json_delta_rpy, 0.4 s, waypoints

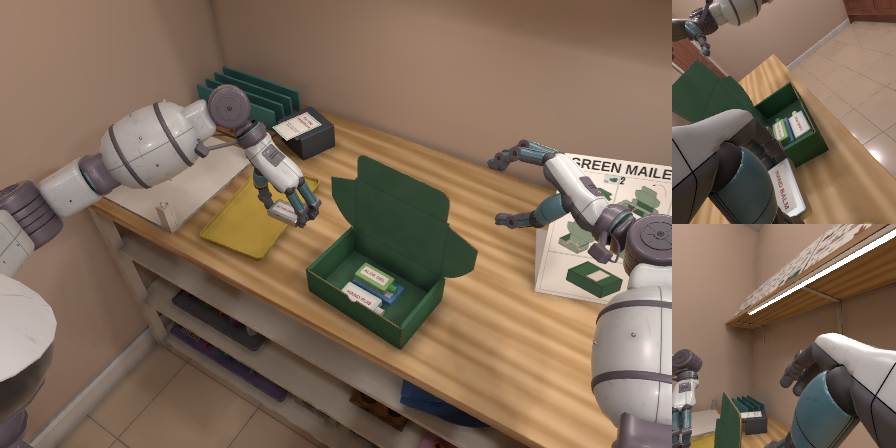R 876 -163 1123, -6 82 -57, 60 49 64, 74, tips 21 11 153, 30 105 155, 6 105 155. L 755 251 942, 6 1 -100, -8 100 0, 73, tips 22 -11 153, 30 -105 154, 6 -105 155. Base. Camera 171 -375 1770, 53 44 -72, 61 -79 -4

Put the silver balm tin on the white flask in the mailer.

{"right": {"position": {"x": 0.4, "y": -0.3, "z": -0.5}, "thumb": {"thumb_x": 0.1, "thumb_y": -0.3, "thumb_z": 0.0}, "index": {"index_x": -0.1, "index_y": 0.2, "index_z": 0.0}, "middle": {"middle_x": 0.0, "middle_y": 0.2, "middle_z": 0.0}}, "left": {"position": {"x": -20.8, "y": -147.3, "z": -6.4}, "rotation": {"roll": -0.3, "pitch": 0.7, "yaw": -4.2}, "grip": 0.49, "thumb": {"thumb_x": 0.8, "thumb_y": -14.3, "thumb_z": -0.9}, "index": {"index_x": -0.2, "index_y": 9.0, "index_z": -0.5}, "middle": {"middle_x": 0.0, "middle_y": 5.9, "middle_z": -1.2}}, "base": {"forward": 0.0, "left": -0.1, "turn_left": 0.0}}
